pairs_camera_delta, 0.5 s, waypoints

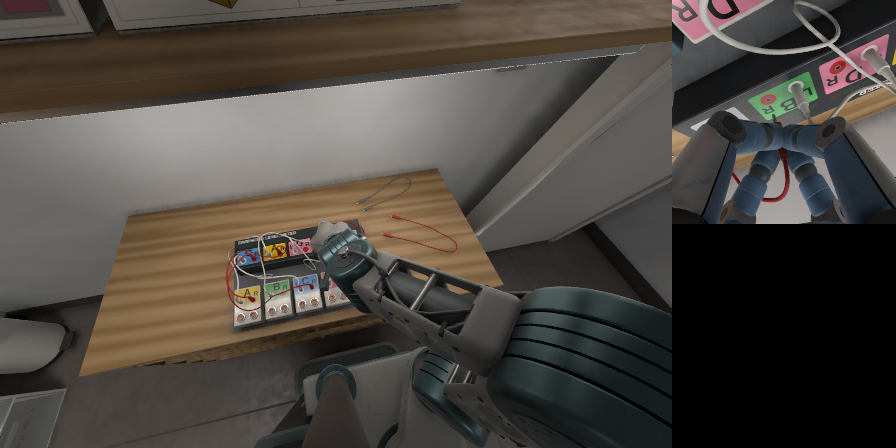R -20 41 642, -14 -5 99, -49 -87 -11, 3, tips 0 -9 154, 7 0 156, 0 12 158, -16 0 160. Base. Head 78 60. Camera 696, 0 -50 -87

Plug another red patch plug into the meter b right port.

position x=+1 y=+4 z=+6 rotation rx=+0.0 ry=-0.1 rz=+0.0 grip=-2 thumb thumb_x=+0 thumb_y=+17 thumb_z=-11 index index_x=-31 index_y=+0 index_z=-24 middle middle_x=+0 middle_y=-35 middle_z=-26 ring ring_x=+40 ring_y=+0 ring_z=-29 | base forward=+0 left=+0 turn_left=+0.0
